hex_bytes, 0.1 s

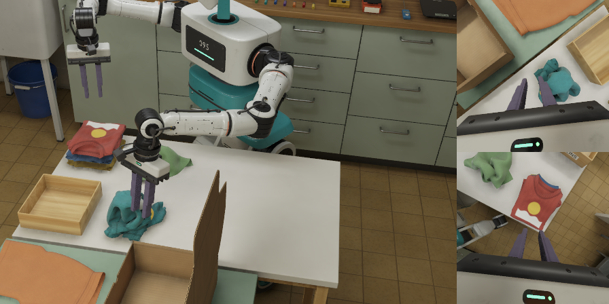R -402 1002 1670, 0 100 0, -98 0 -19, 31. L -195 1069 1189, -12 99 -12, -78 -2 62, 30. Base. Camera 1184, 2 59 81, 100 -3 0

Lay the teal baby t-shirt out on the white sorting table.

800800800800800800C2982280B84280F7F174DC3E800800800
